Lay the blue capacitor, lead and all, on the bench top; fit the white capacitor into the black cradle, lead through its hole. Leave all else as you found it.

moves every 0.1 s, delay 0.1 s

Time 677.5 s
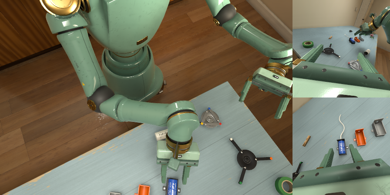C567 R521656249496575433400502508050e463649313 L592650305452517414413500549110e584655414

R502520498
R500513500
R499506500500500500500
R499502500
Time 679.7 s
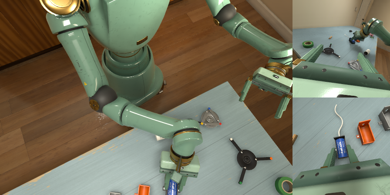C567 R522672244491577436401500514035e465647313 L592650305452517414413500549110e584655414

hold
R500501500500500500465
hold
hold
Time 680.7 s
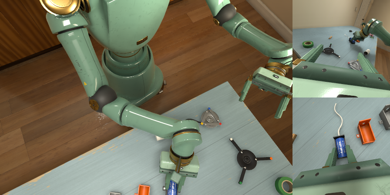C567 R522672244492578438401500513029e465647313 L592650305452517414413500549110e584655414

R499494500511500499500
R499493500512500498500
R500493501511500498500
R501493506507500499500
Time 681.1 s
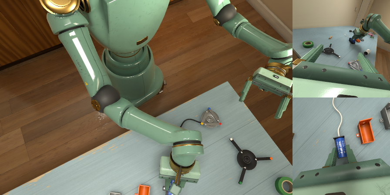C567 R522670244494587451401500513029e468644311 L592650305452517414413500549110e584655414

R501492512502500500500
R502490522498500501500
R504487530497501501500
R505486535497501501500
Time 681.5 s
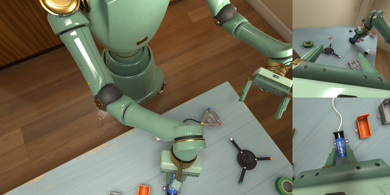C567 R523667251494588454401500513029e470645313 L592650305452517414413500549110e584655414

R506487538496500501500
R505488542496500501500
R505489545495500501500
R506491546495501501500
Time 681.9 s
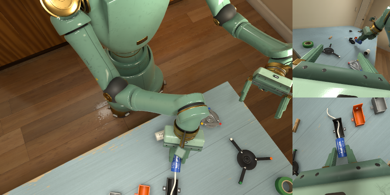C567 R525662267494586449401501513029e474653324 L592650305451517414413500549110e584655414

R506493547495501501500
R506492548494501501500
R506489546494500501500
R504482534494500501500e516502536
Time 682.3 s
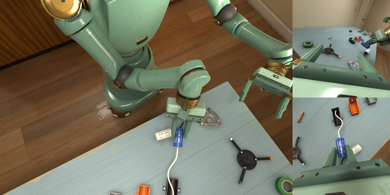C567 R528659287493581442401501513029e480660341 L592650305451517414413500549110e584655414

R502478519495501502500
R501482510496501501500
R501490504
R500495501
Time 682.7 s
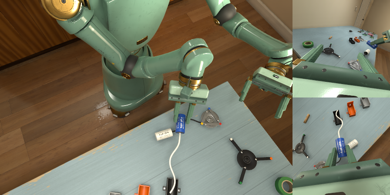C567 R529652294491577437401500514029e486659351 L592650305452517414413500549110e584655414

L499499500
R500499501
hold
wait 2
R509501494499499500500
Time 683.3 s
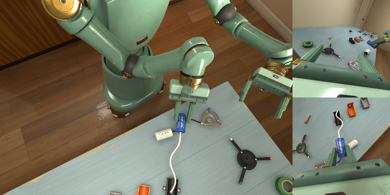C567 R529651295491577437401500514029e486659352 L592650305452517414413500549110e584655414

R520502486499498500500
R531504478499497500500
R539506473499497500500
R542506471499497500500
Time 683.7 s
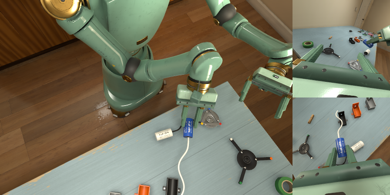C567 R537652289492576436401499512029e488655344 L592650305452517414413500549110e584655414

R541508471499496499500e507466461
R536515475499496499500
R528525479499497499500
R516534488
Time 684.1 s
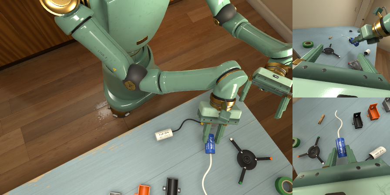C567 R553656277493575434400498508029e492642330 L592650305452517414413500549110e584655414

R506538495 L500499501
R500533500
R499523501500499499531
R500511501
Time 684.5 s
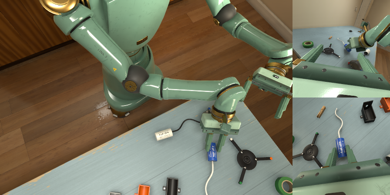C567 R558671274495575434400499507029e491640328 L592650305452517414413500549110e584655414

hold
hold
hold
hold
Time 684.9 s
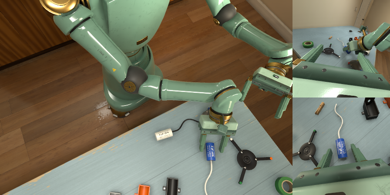C567 R558674274496575434400500506060e490641328 L592650305452517414413500549110e584655414

R500488500
R499475500
R496469500496495498500
R492472500492490496500
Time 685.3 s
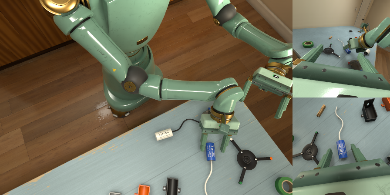C567 R558669274496575434400500506060e491641327 L592650305452517414413500549110e584655414

R488481500490487496500
R488489500489486496500
R488494500489485495500
R488496500489485495500
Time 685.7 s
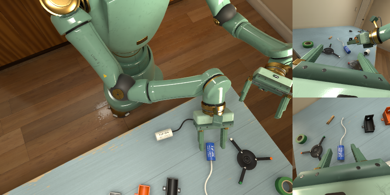C567 R554660274513565425401505488060e479648323 L592650305451517414413500549110e584655414

R488497501490485495500
R488497502490485495500
R488497502489485495500
R488497502489485495500
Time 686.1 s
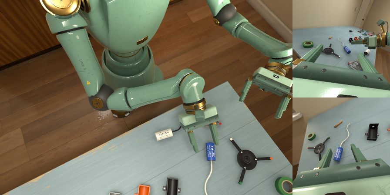C567 R549658274534551421407509465060e461651315 L592650305451517414413500549110e584655414

R488497502490485495500
R487497503491484496500
R487497503491484496500
R486497504492483497500
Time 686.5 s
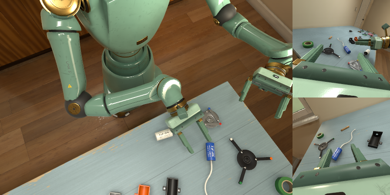C567 R544657275554536424417508444060e443649308 L592650305451517414413500549110e584655414

R486498504493483498500
R485498504493482498500
R484498504494482499500
R484499505496481500500
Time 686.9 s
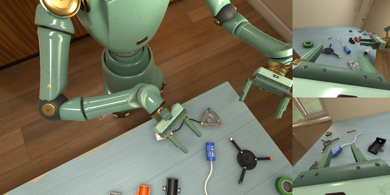C567 R538656277573526437434503425060e426642304 L592650305451517414413500549110e584655414

R484500505497481501500
R484500505498481502500
R484500505499481504500
R483501506499481505500
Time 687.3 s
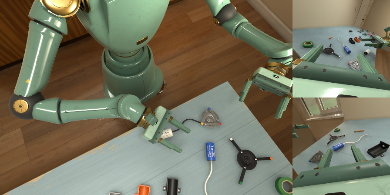C567 R531656279587524457457497410060e412632303 L592650305452517414413500549110e584655414

R483502506500482506500
R483503505501482507500
R483503504502482507500
R482503504502482507500
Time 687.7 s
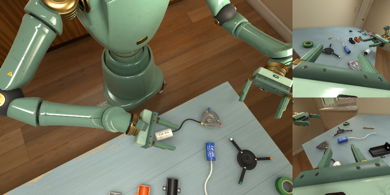C567 R524657282593532482482494402060e405618301 L592649305452517414413500549110e584655414

R481503504502483508500
R481503504501483508500
R482504504501482508500e509472495
R482506504501483508500e507484497
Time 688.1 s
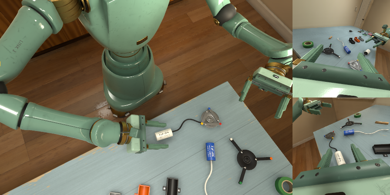C567 R517659285591541506508497400060e406601298 L592649305452517414413500549110e584655414

R486509503501486507500e507495497
R490511502501490505500e505502498
R495511501e504506498
R499507500500498501500e502506499
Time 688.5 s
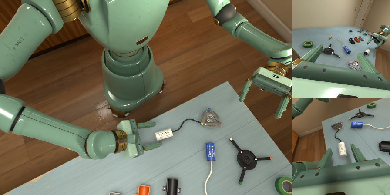C567 R510663287583549525528500404060e408598297 L592650305452517414413500549110e584655414

hold
hold
hold
R504504502499500500486
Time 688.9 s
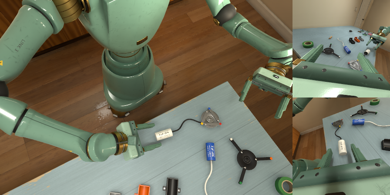C567 R510665287582550526530500405060e408600297 L592649305452517414413500549110e584655414

R507509504
R509513504
R509514504
R506513503
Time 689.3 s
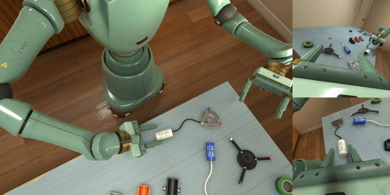C567 R513668288582550526530500405046e411602296 L592650305452517414413500549110e584655414

R503512502
R501507501
hold
hold
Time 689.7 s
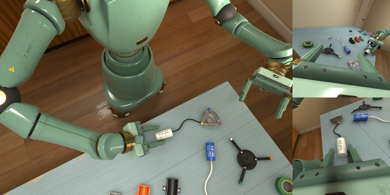C567 R514673288582550526530500405046e413606295 L592650305452517414413500549110e584655414

R500499500500500500460
R500499500500500500460
R500499501500500500460
R500499501500500500490
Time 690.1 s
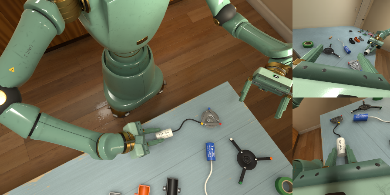C567 R515673288582550526530500405029e413606295 L592650305452517414413500549110e584655414

R499499500500500500490
R499500500500500500490
hold
hold
hold
